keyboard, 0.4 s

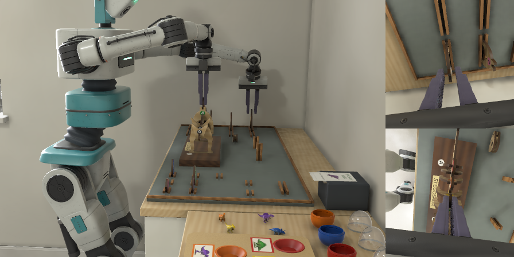R 42 263 1763, 1 100 0, 100 -1 -7, 5. L 279 362 2148, 2 96 26, -100 1 7, 24. Base. Camera 466, 0 20 98, 100 -1 0

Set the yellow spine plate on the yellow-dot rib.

R> f1 z19 L> x24
